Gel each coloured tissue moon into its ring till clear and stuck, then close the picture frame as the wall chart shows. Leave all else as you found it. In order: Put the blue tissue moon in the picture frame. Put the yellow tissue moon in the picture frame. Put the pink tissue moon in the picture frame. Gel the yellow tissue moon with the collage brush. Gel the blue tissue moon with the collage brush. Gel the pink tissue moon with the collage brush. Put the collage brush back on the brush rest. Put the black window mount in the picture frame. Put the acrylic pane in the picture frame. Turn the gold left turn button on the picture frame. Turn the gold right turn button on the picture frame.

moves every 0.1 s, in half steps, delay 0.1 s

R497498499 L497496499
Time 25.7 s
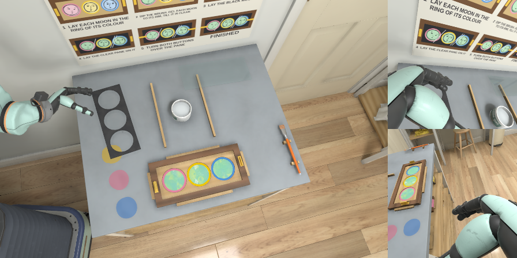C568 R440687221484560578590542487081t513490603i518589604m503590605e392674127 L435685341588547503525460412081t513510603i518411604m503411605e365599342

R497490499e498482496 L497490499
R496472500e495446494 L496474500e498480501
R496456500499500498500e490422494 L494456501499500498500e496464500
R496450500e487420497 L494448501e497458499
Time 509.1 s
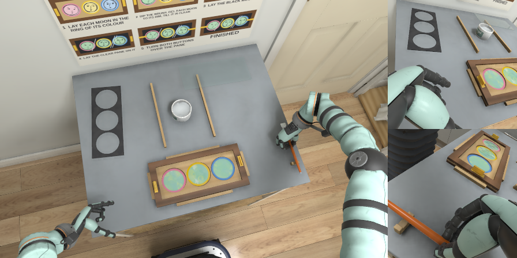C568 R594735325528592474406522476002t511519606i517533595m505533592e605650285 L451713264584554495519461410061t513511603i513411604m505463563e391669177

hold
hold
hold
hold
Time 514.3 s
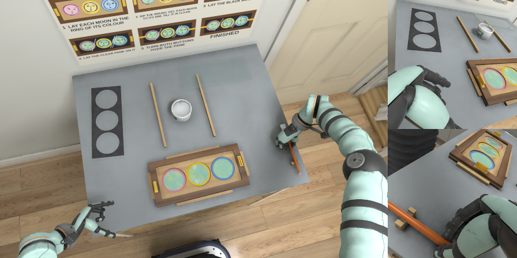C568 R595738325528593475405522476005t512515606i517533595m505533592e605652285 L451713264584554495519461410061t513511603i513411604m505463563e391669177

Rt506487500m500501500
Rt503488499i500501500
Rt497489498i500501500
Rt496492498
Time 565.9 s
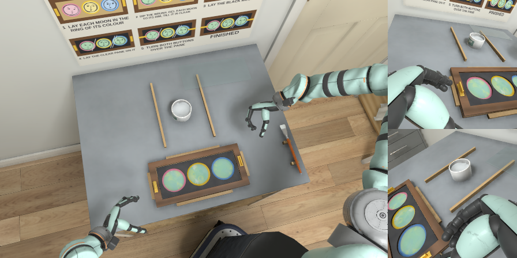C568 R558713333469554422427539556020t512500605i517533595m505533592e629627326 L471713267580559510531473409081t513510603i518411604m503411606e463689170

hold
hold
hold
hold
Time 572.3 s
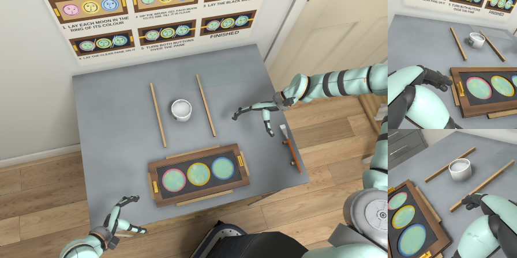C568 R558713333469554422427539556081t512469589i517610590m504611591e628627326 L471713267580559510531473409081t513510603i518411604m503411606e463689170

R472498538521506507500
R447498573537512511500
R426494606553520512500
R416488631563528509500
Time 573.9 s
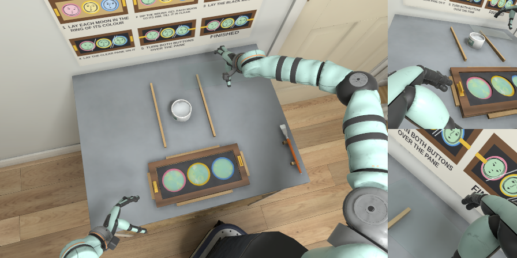C568 R537720393483599498473498596081t513469589i517610590m504611591e608647334 L471713266580559510531473409081t513510603i518411604m503411606e463689170

hold
hold
hold
R498496496
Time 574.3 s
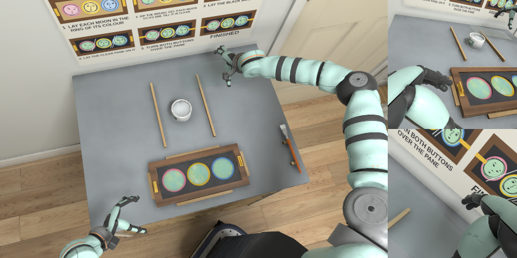C568 R537720393483599498473498596081t513469589i517610590m504611591e608647334 L471713267580559510531473409081t513510603i518411604m503411606e463689170

hold
hold
hold
hold
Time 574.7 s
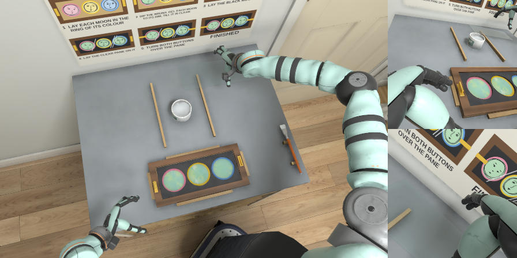C568 R536720393483599498473498596081t513469589i517610590m504611591e608647334 L471713267581559510531473409081t513510603i518411604m503411606e463689170

hold
hold
hold
hold
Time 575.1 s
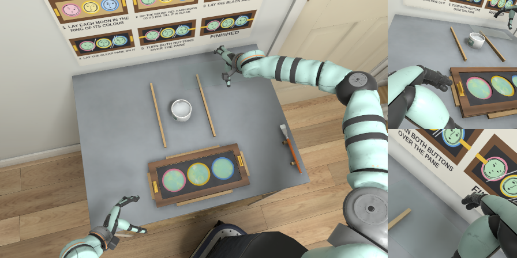C568 R537720393483599498473498596081t513469589i517610590m504611591e608647334 L471713267581559510531473409081t513510603i518411604m503411606e463689170

hold
hold
hold
hold
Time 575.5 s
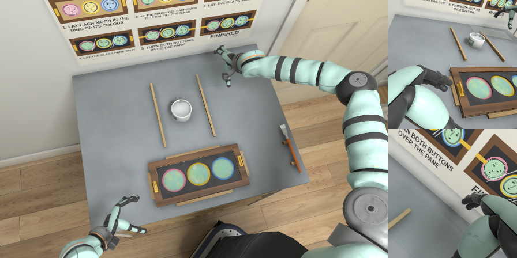C568 R537720393483599498473498596081t513469589i517610590m504611591e608647334 L471713267581559510531473409081t513510603i518411604m503411606e463689170

hold
hold
hold
hold
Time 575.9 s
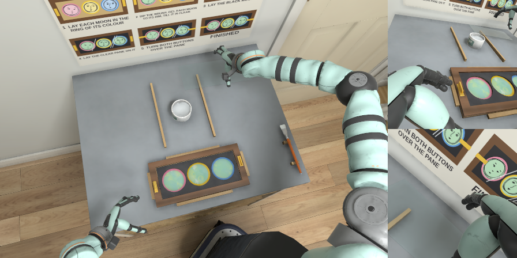C568 R537720393483599498473498596081t513469589i517610590m504611591e608647334 L471713267581559510531473409081t513510603i518411604m503411606e463689170

hold
hold
hold
hold
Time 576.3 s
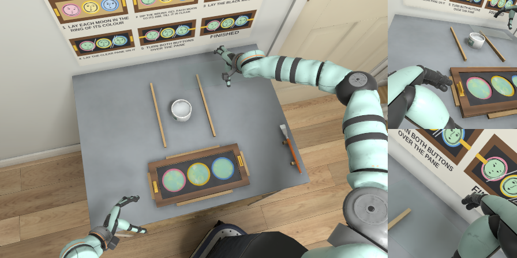C568 R537720393483599498473498596081t513469589i517610590m504611591e608647334 L471713267581559510531473409081t513510603i518411604m503411606e463689170

hold
hold
hold
hold
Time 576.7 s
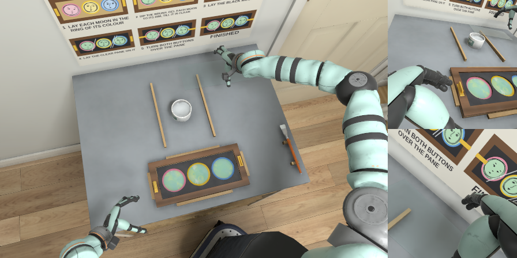C568 R537720393483599498473498596081t513469589i517610590m504611591e608647334 L471713267581559510531473409081t513510603i518411604m503411606e463689170

hold
hold
hold
hold
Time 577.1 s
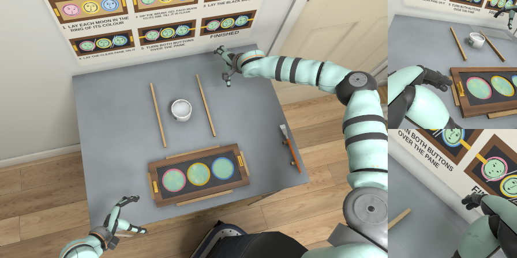C568 R537720393483599498473498596081t513469589i517610590m504611591e608647334 L471713267581559510531473409081t513510603i518411604m503411606e463689170

hold
hold
hold
hold
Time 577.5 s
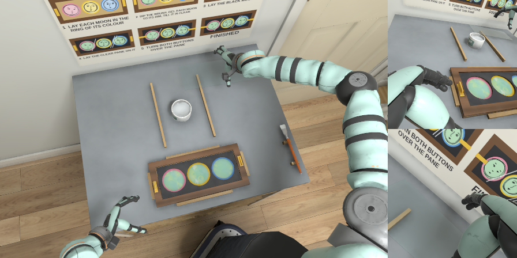C568 R537720393483599498473498596081t513469589i517610590m504611591e608647334 L471713267581559510531473409081t513510603i518411604m503411606e463689170

hold
hold
hold
hold
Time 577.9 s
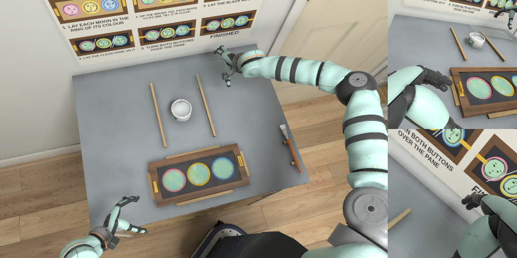C568 R537720393483599498473498596081t513469589i517610590m504611591e608647334 L471713267580559510531473409081t513510603i518411604m503411606e463689170

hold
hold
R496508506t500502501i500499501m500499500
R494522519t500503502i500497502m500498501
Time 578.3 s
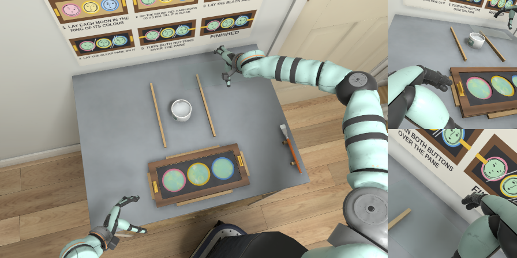C568 R536721394483598498473498596081t513469589i517610590m504610591e607648334 L471713266580559510531473409081t513510603i518411604m503411606e463689170

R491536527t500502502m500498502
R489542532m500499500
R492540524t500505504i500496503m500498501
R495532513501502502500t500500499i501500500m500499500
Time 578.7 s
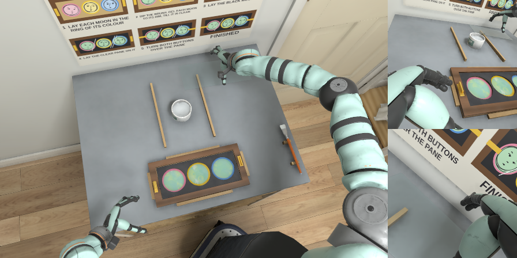C568 R534731400483598497473498596081t513472592i517606592m504608592e598656333 L471713267580559510531473409081t513510603i518411604m503411606e463689170

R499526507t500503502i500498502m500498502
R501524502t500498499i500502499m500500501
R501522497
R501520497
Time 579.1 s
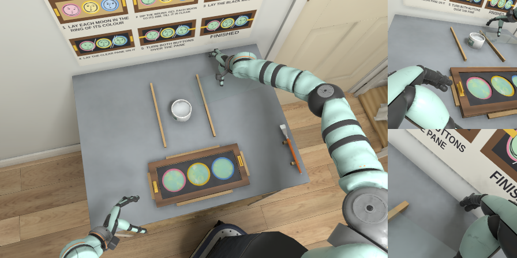C568 R534737402482598497473498596081t513472592i518607593m504608593e594662332 L471713266580559510531473409081t513510603i518411604m503411606e463689170

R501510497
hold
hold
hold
